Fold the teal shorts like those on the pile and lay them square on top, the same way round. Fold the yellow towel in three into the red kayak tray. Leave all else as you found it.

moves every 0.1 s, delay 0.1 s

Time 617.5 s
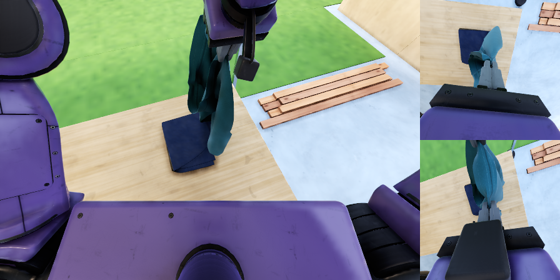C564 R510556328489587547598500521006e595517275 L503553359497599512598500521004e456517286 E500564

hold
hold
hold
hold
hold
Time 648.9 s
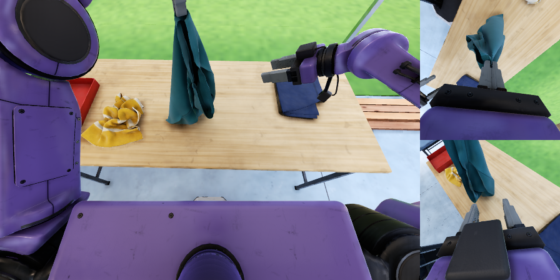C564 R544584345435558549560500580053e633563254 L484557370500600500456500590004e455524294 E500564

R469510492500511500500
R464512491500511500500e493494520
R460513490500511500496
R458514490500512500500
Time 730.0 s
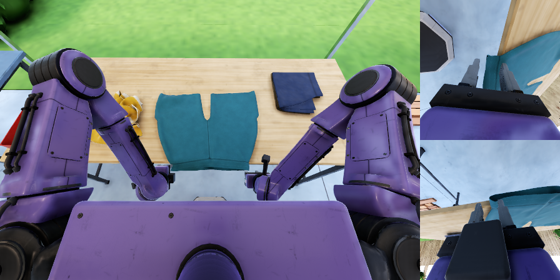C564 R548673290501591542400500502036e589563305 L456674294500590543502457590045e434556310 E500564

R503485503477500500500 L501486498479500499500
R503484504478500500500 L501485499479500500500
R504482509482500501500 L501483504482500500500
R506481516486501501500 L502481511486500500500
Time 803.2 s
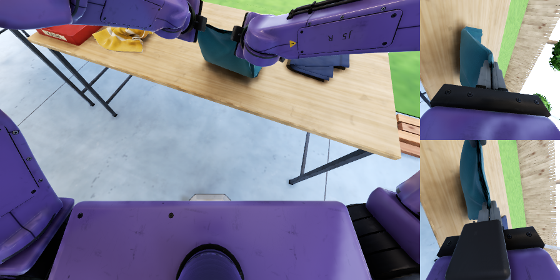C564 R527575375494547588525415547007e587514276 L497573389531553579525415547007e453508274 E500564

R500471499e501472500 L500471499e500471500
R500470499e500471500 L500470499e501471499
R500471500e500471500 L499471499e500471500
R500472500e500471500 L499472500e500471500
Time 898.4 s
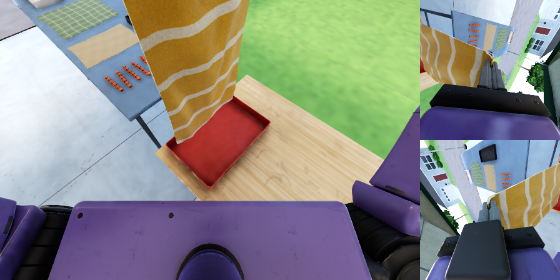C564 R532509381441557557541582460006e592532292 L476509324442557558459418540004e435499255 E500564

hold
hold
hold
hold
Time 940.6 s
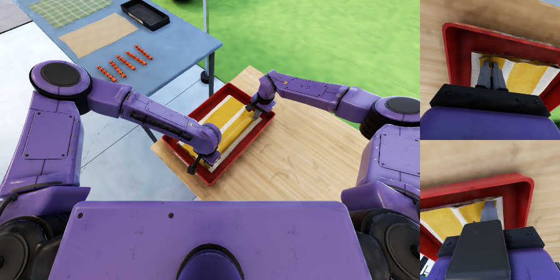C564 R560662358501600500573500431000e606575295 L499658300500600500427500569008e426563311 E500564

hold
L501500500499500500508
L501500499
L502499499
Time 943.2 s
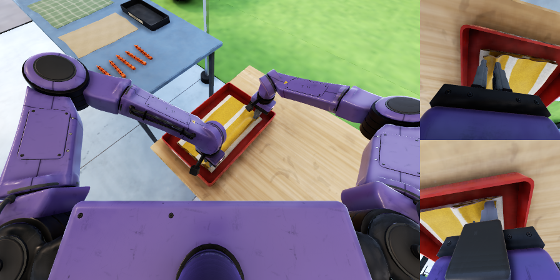C564 R560662358501600500573500431000e606575295 L502652298500600500427500569009e428559311 E500564

L503501500500500500491
L503502500
L503502500
L503503500
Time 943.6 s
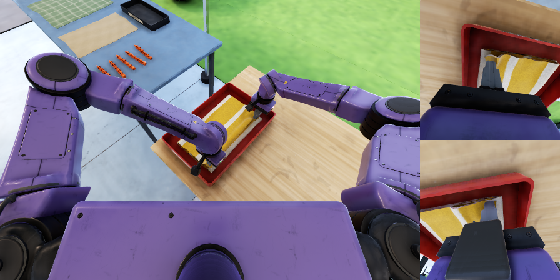C564 R560662358501600500573500431000e606575295 L503652298500600500427500569000e429559311 E500564

L503504500
L502506501e503506501
L501507501e502507501
L501509501e502509501
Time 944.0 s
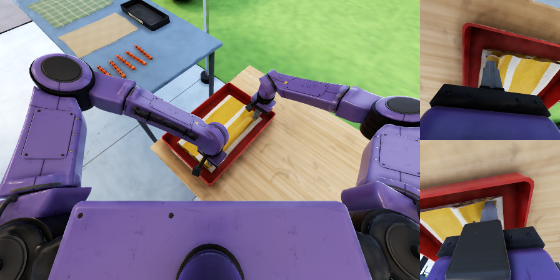C564 R560662358501600500573500431000e606575295 L503653297500600500427500569000e430560311 E500564

L500511500e503509501
L500513500e503510501
L500513500e504508501
L500512501e502507501
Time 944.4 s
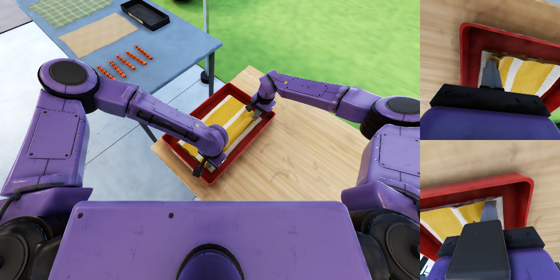C564 R560662358501600500573500431000e606575295 L504657297500600500427500569000e430563311 E500564

L500511500e501506501
L500509500e503507500
L500507500e501505501
Le502503500
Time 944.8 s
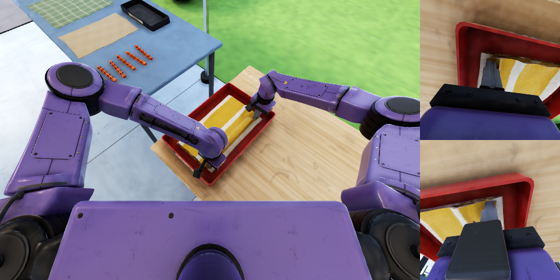C564 R560662358501600500573500431000e606575295 L504660297500600500427500569000e431564312 E500564

R500503500
hold
hold
hold
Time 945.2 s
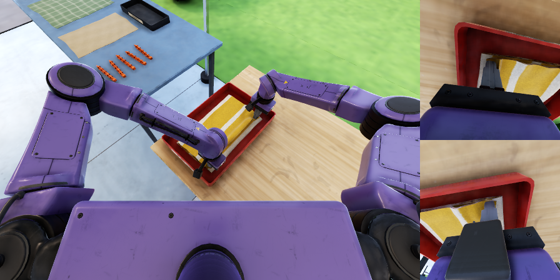C564 R560662358501600500573499431000e606575296 L503660297500600500427500569000e431565312 E500564

hold
L500501501
L500502501
hold
L501503501
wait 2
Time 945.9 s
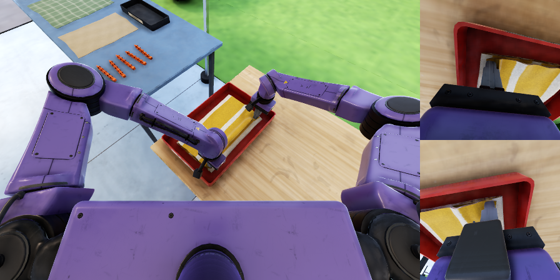C564 R560662358501600500573499431000e606575296 L504661298500600500427500569000e432565312 E500564

L500502500
hold
L500503500
hold
hold
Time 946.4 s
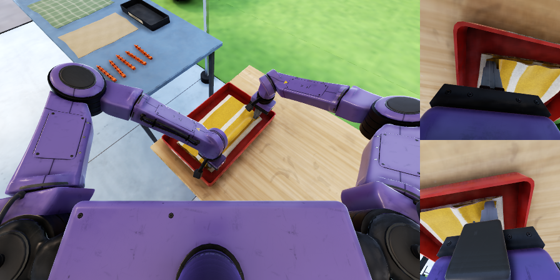C564 R560662358501600500573499431000e606575296 L504661298500600500427500569000e432565312 E500564

hold
L499502500
L499503499
L498503498500500500500
L498503497
L498502496
L497503496
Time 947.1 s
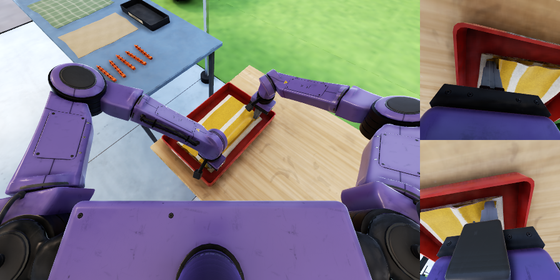C564 R560662358501600500573499431000e606575296 L503662297500600500427500569000e432566312 E500564

L497503496
L497503496
L497503496
L497503496
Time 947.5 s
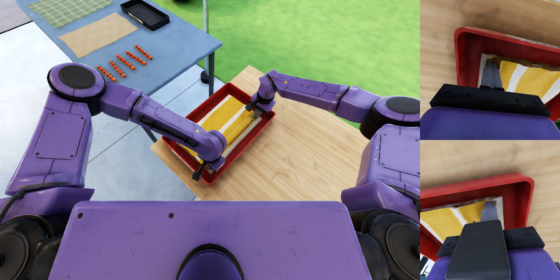C564 R560662358501600500573499431000e606575296 L503662296500600500427500569000e431565312 E500564

L497503496
L497503495
hold
hold
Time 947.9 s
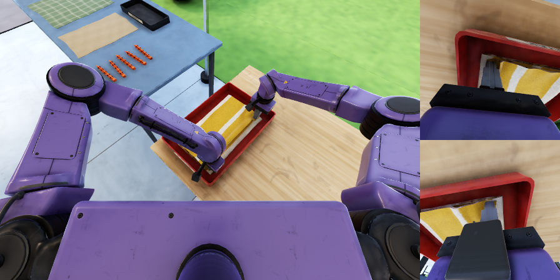C564 R560662358500600500573499431000e606575296 L502662295500600501427500569000e431565312 E500564

hold
L498503498
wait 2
L499499500 B500500500
L499498499
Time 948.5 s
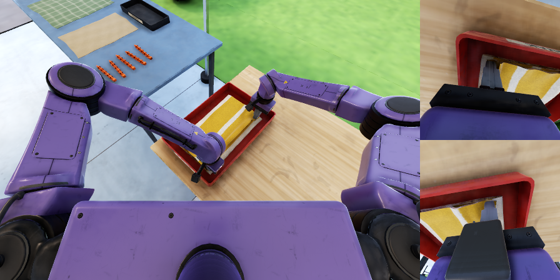C564 R560662358500600500573499431000e606575296 L502662295501600501427500569000e431565312 E500564

L499495499
L499493499499500501510
L500490500499500501508
L500489500499500501505
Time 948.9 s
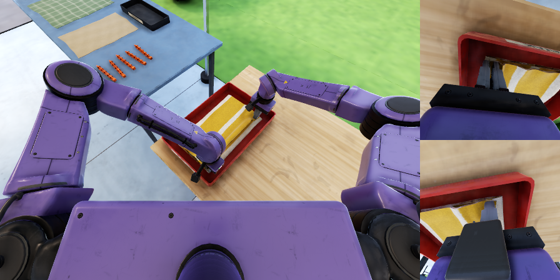C564 R560662358501600500573499431000e606575296 L502660295500600500427500569007e431564312 E500564

L501489500
L501488499500500500507
L502489499
L502489499500500500507e499495499
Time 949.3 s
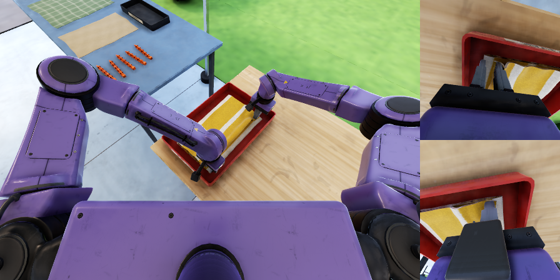C564 R560662358501600500573499431000e606575296 L502656294500600500427500569021e431561311 E500564

L501492500
L501494501
L500497501
hold
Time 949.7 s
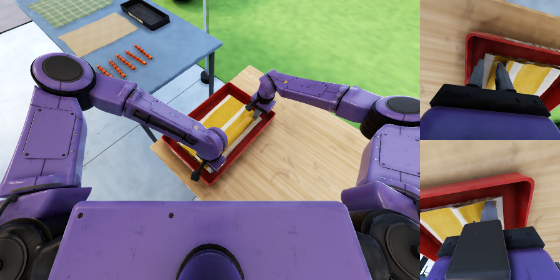C564 R560661358501600500573499431000e606575296 L503653294500600500427500569028e431559311 E500564

R501503500
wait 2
L500499502500500500503
L501499503500500500505
L501497506
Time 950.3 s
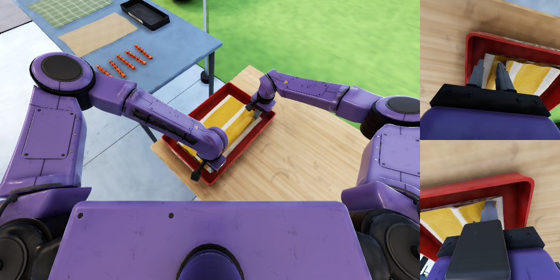C564 R560661358501600500573499431000e606575295 L502653294500600500427500569031e431559311 E500564

L501497507500500500503
L500497508
L500498507
L500500505
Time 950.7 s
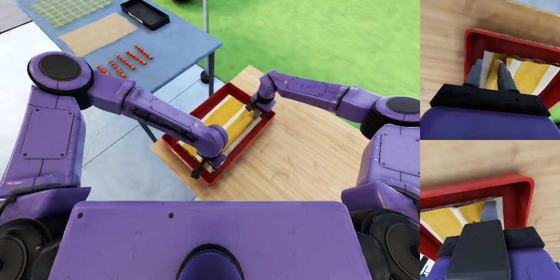C564 R560661358501600500573499431000e606575295 L503652296500600500427500569036e430558311 E500564

L501502503
L501505501
L501507501
L501509500
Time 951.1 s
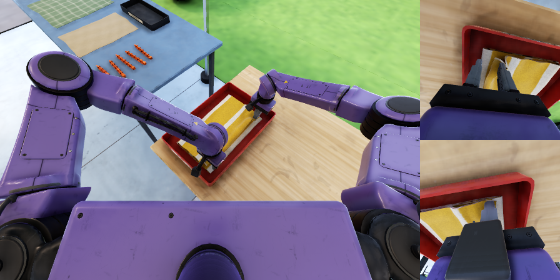C564 R560661358501600500573499431000e606575295 L503653297500600500427500569036e430559311 E500564

L500511501
L500512500e502510501
L500512501e501511501
L501512500
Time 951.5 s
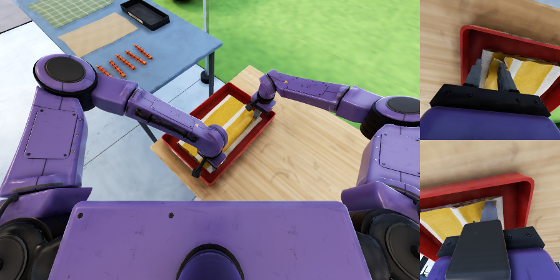C564 R560661358501600500573500431000e606575295 L503656297499600500427500569036e431560311 E500564

L501510500
L501509500
L500506500
hold
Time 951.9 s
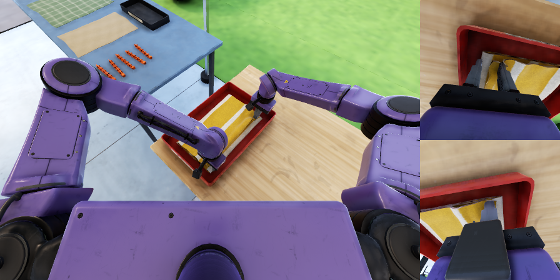C564 R560661358501600500573499431000e606575295 L503658297499600500427500569036e432563311 E500564

hold
hold
L500501501501499501497
L500502502503499503500
